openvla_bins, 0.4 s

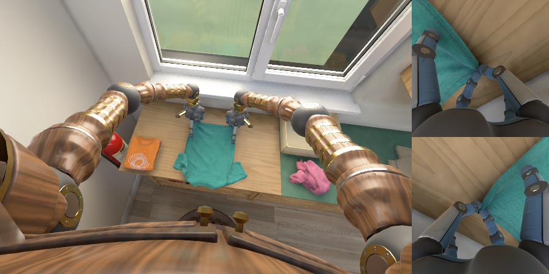R 184 -70 1189, 0 47 88, -99 -14 7, 0, tips 0 -11 180, 115 0 177, 1 9 179, -129 0 171. L -72 -108 1208, 0 47 88, -99 -13 8, 0, tips 0 9 180, 116 0 177, 0 -10 179, -116 0 176. Base. Camera 1894, 0 -47 -88

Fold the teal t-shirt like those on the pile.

128 128 127 128 128 128 0 128 128 128 128 128 128 128 128 128 128 128 128 128 128 128 128 128 128 0 128 128 128 128 128 128 128 128 128 128 128 128 128 128 128
